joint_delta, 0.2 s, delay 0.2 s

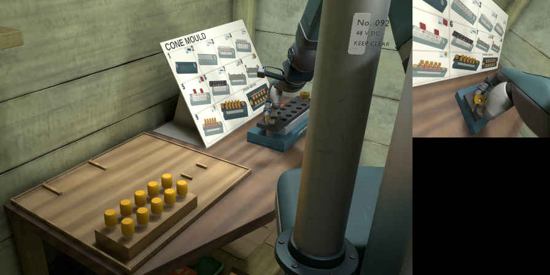R joints -17 34 114 -7 18, 596 187 85, 0 20 -98, 100 4 1, 19, tips 12 27 124, 22 59 125, 4 64 125. Torso joints 624. Base. Camera -421 262 515, 89 8 -44, 10 -100 1

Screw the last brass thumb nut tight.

R501500505490520485t510533486i498481491m500486495 B500500500
